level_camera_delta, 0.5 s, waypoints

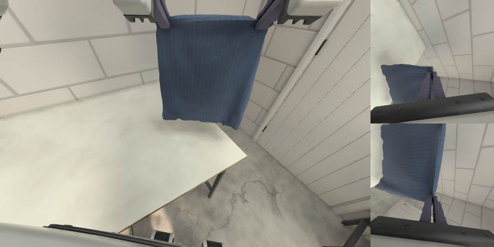R 181 38 369, 12 53 84, 8 -85 52, 6. L -53 40 403, 12 53 84, 8 -85 53, 7. Base. Head 8 46. Camera 484, 0 72 70, 100 0 0

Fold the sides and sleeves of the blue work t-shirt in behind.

R500500500500500500498 L498499500500500500499 B500500553 E500500
